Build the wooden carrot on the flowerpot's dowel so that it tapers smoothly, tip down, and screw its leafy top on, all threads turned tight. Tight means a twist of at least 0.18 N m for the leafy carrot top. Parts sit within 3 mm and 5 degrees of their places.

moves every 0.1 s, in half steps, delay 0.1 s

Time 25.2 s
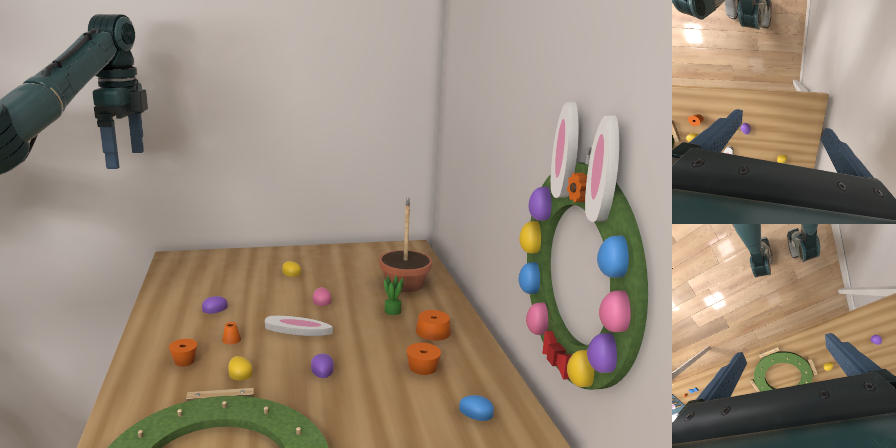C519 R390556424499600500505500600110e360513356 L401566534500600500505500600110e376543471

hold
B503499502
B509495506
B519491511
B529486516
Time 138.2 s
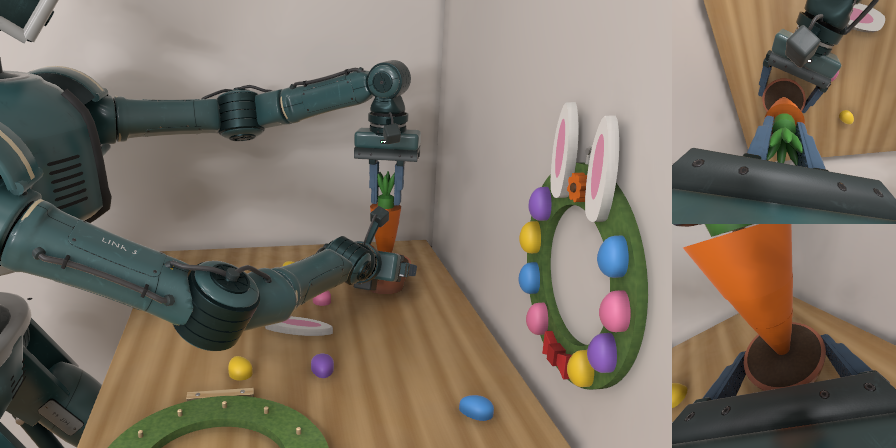C519 R519616532534541585593500463098e462582421 L519585529500600500405500532030e451549554

L500500500500610500500e497488506
L500500500500610500500
L498500501500612500500
L500500500500612500500
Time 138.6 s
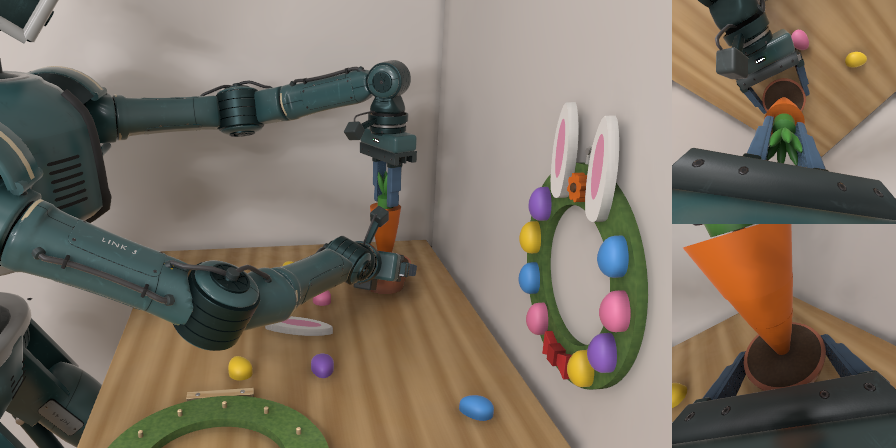C519 R519616532534541585593500463098e462582421 L519585529500600500458500591030e451547555

L500500500500612500500
L500500500500612500500
L498500501500610500500
L498500501500610500500e500492504
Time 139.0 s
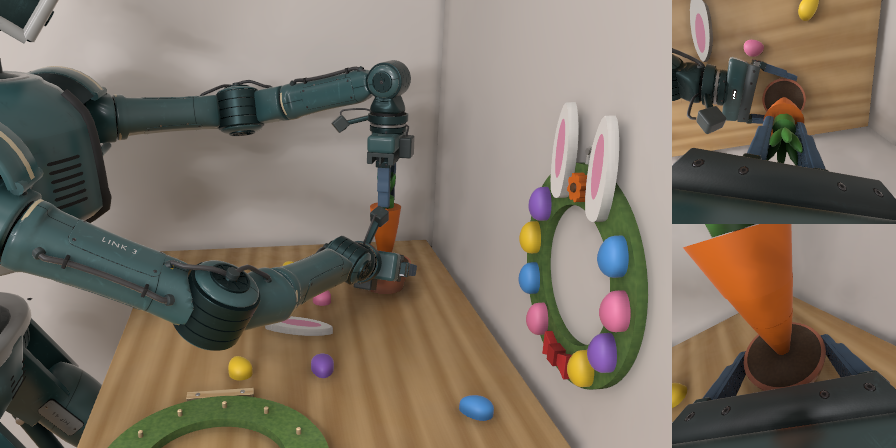C519 R519616532534541585593500463098e462582421 L519585529500600500547500588030e451547555

L500500500500612500500
L500500500500610500500
L500500500500610500500
L500500500500612500500e496492502
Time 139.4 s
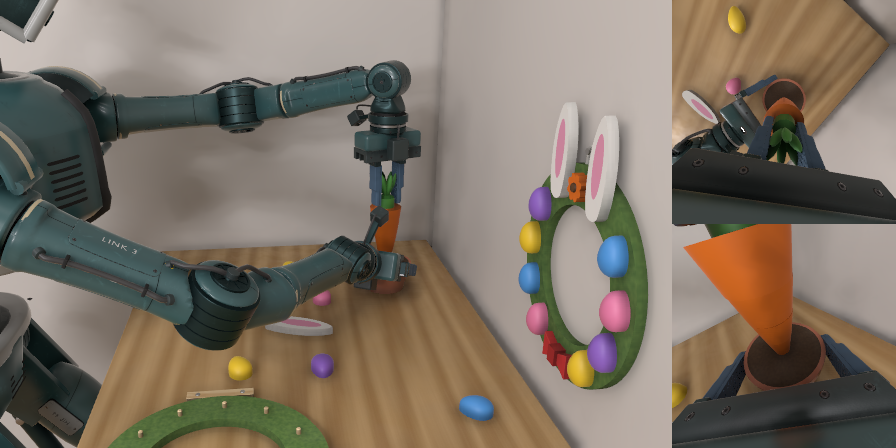C519 R519616532534541585593500463098e462582421 L519585529500600500594500535030e451546555

L500500500500612500500
L498500501500610500500
L500500500500610500500
L501500502500604500500
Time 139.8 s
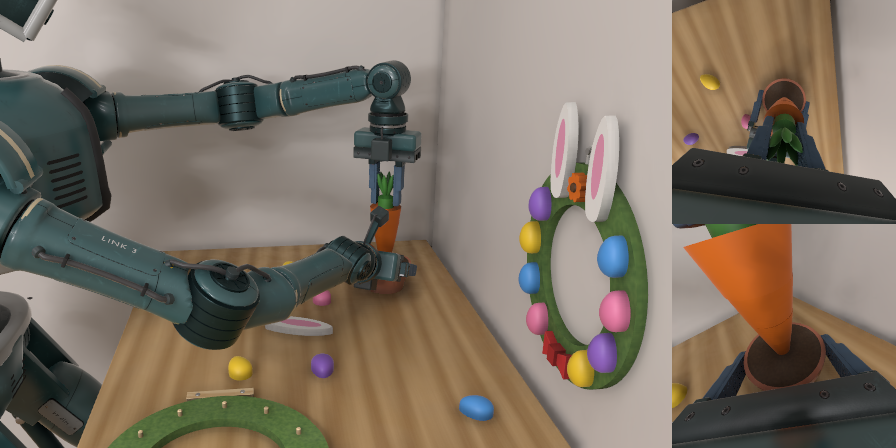C519 R519616532534541585593500463098e462582421 L519585529500600500590500456030e451545556

L501500502500584500500
L500500500500556500500
L500500500500538500500
L500500500500528500500
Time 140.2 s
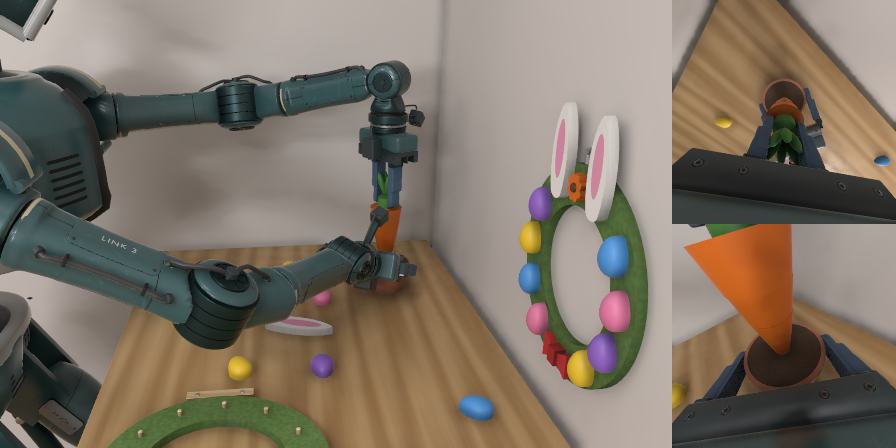C519 R519616532534541585593500463098e462582421 L519585529500600500552500414030e451545555

L500500500500516500500
hold
hold
R500500500500498500512 L500500500500502500530
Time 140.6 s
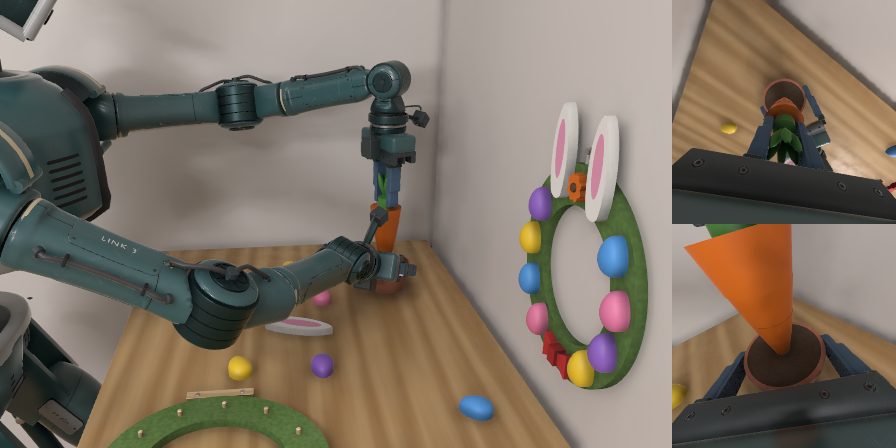C519 R519616532534541585593500462098e462582421 L519585529500600500547500411030e451545555

hold
hold
hold
hold
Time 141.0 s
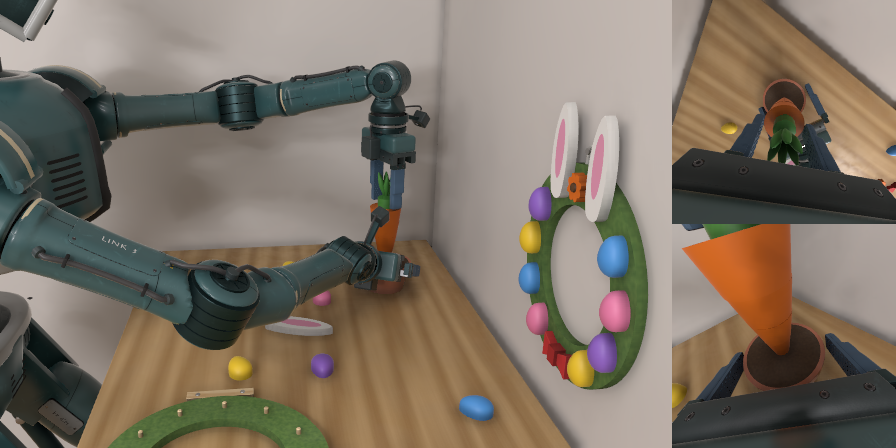C519 R519616532534540585593500463110e462582421 L519585529500600500546500411060e451545555

hold
R499498498
R496496493 L500494500
R495496487 L500486500
R491492475e502506465 L499474498e499480498
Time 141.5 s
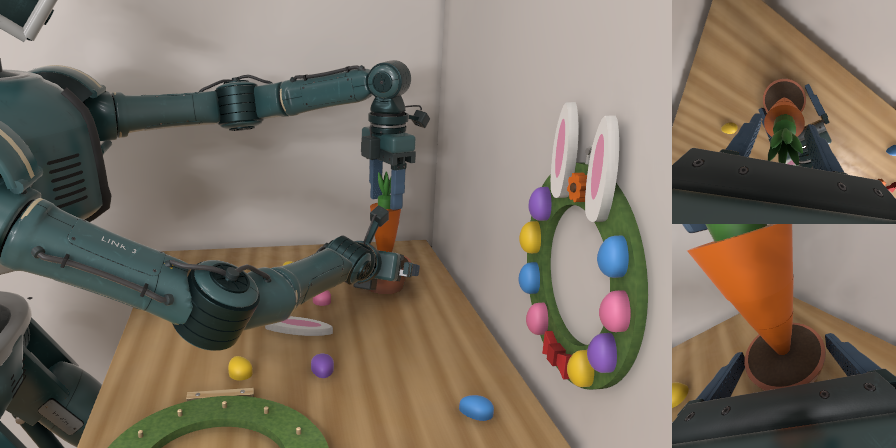C519 R519616531533541585593501463110e462582420 L519585530500600500546500411060e451545555

R486486462 L500462500
R482482453 L500452500
R480476447 L499448498
R475468436 L500448500
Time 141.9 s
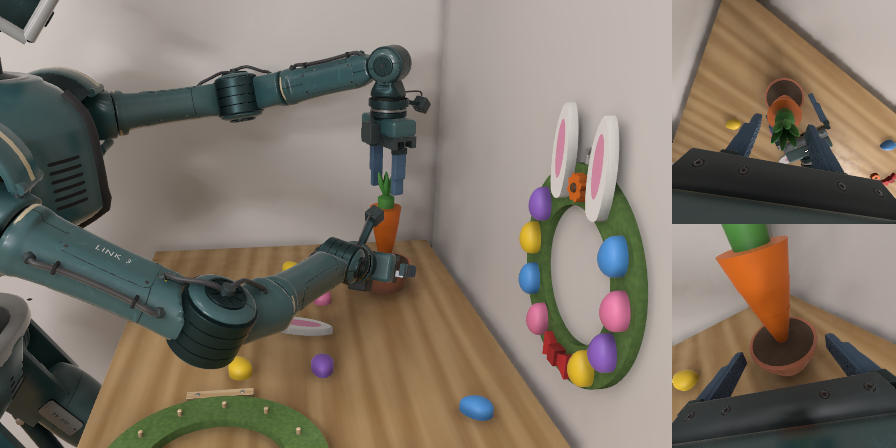C519 R515613522534541585593500463110e462583407 L519576529500600500546500411060e451538554

R472460431 L500450500
R477466444 L500460500
R485480463 L500472500
R493492483 L501488502
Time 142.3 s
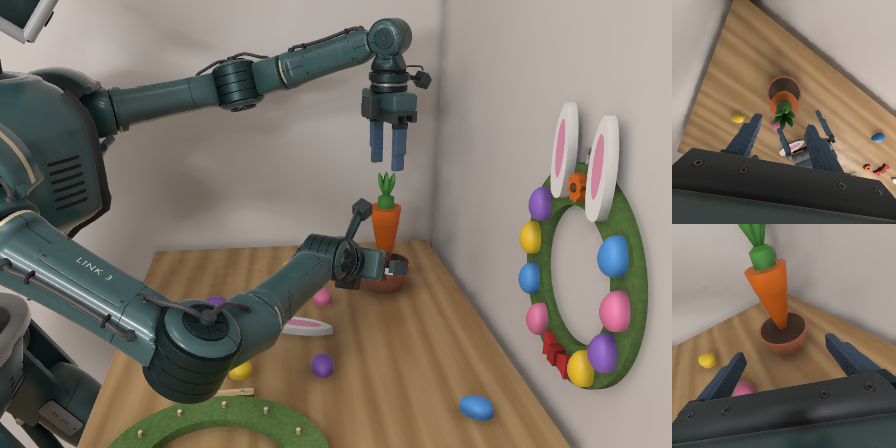C519 R510606510534541585593500463110e460582395 L519567529500600500546500411060e451534551

R498498496
L500500500
hold
L499500498
L493498492501502497500
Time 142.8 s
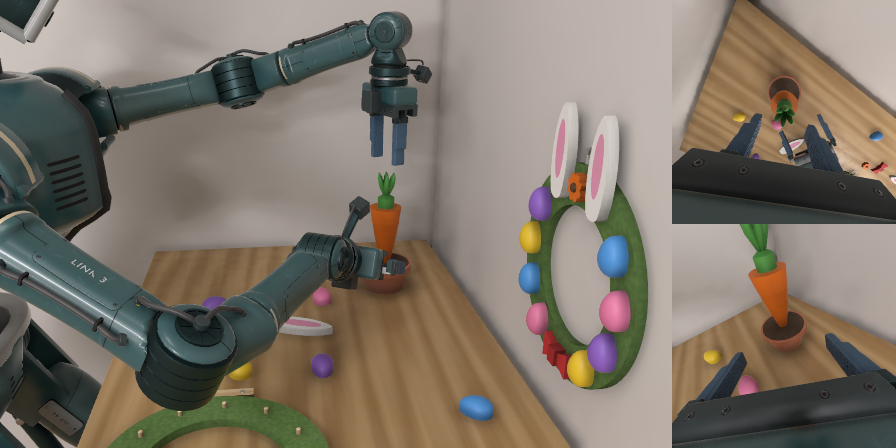C519 R510605508533541585593501463110e460582393 L519565529500600500546500411060e451533551

L484494483500500496500
L471488468501500493500e486498533
L456484453501500490500e483484536
L445480441502500487500e477470537
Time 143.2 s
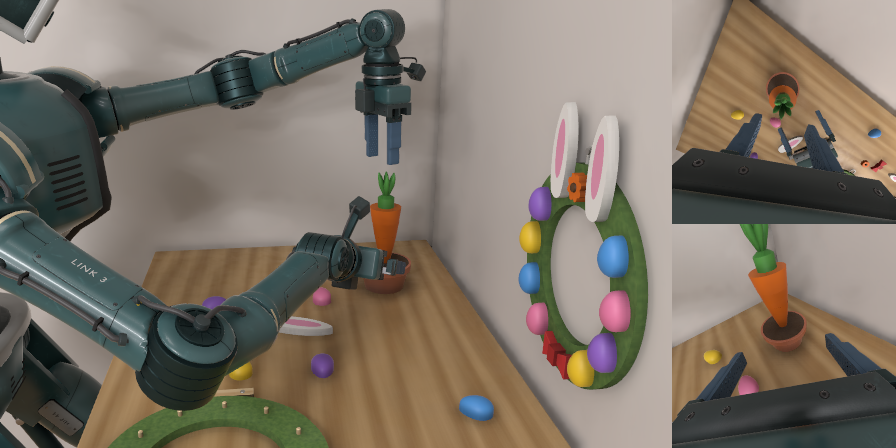C519 R510605508533541585593501463110e460582393 L515563524504600501545499411060e449533557

L440478435501500488500e478474530
L442478438501500488500
L450482445501500488500
L465488460500500491500
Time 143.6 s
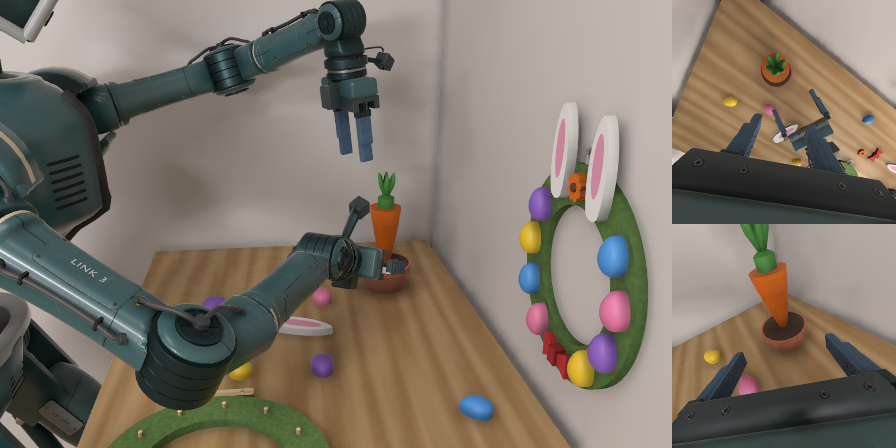C519 R510605508533541585593501463110e460582393 L504559513513599502545496411060e446529561

L478492476500500496500e496484500
L489496488
hold
hold
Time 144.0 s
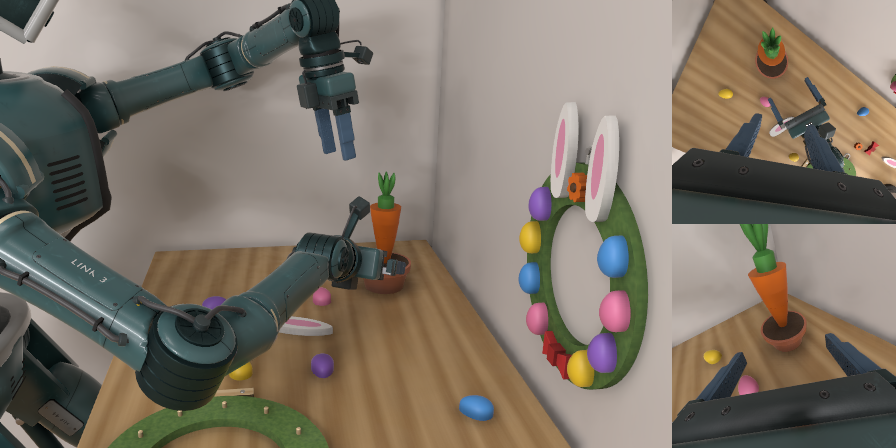C519 R510605508533541585593501463110e460582393 L498557507517598503545494411060e445526562

hold
hold
hold
hold
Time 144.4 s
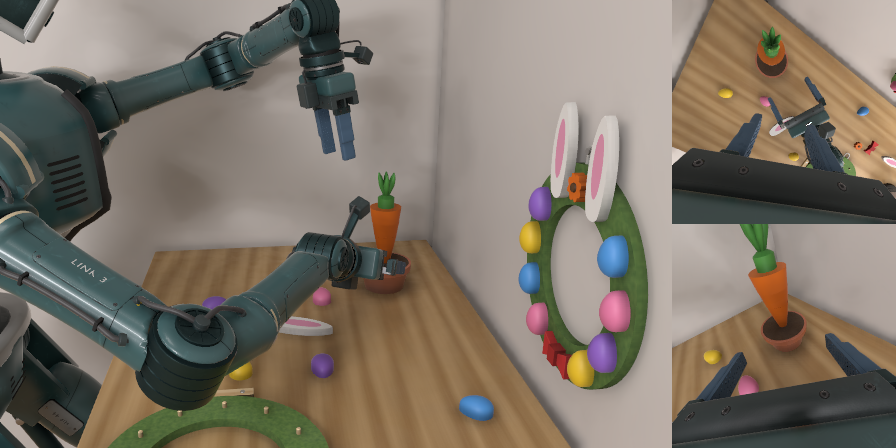C519 R510605508533541585593501463110e460582393 L498557507517598502545494411060e445526561

hold
hold
hold
hold
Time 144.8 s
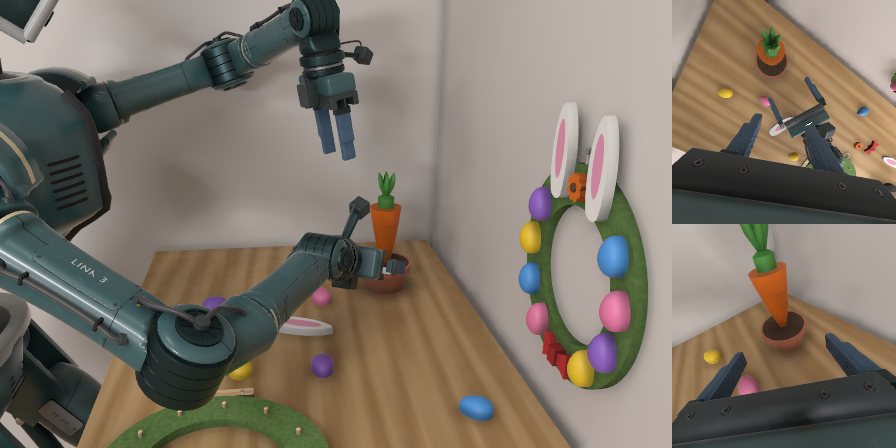C519 R510605508533541585593501463110e460582393 L498557507517598502545494411060e445526561

hold
hold
hold
hold
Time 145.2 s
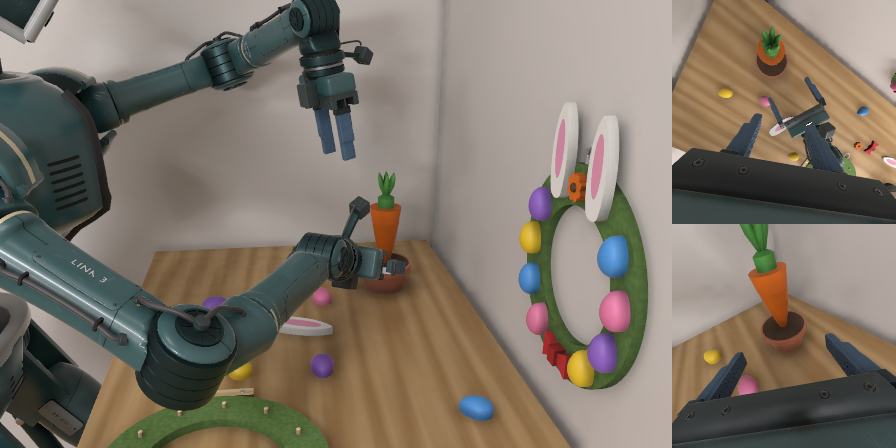C519 R510605508533541585593501463110e460582393 L498557507517598502545494411060e445526561

done
